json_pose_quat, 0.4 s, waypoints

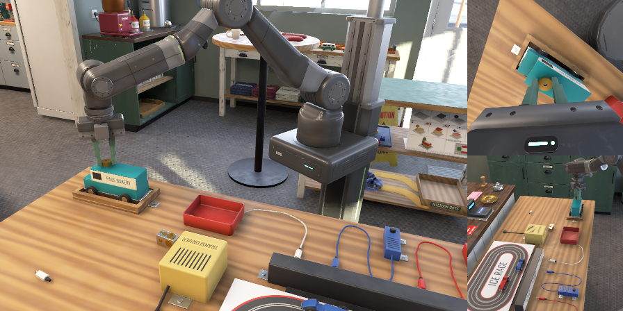R 714 -206 109, 0 0 -100, -93 38 0, 25. Base. Camera 1031 675 547, -59 -68 -43, -76 65 2
{"arm": {"position": [0.714, -0.206, 0.109], "rotation": [0.000, -0.558, 0.830, 0.000], "gripper": 0.025}, "base": [0.000, 0.000, 0.000]}

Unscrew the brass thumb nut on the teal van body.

{"arm": {"position": [0.714, -0.206, 0.107], "rotation": [0.000, -0.865, 0.502, 0.000], "gripper": 0.019}}
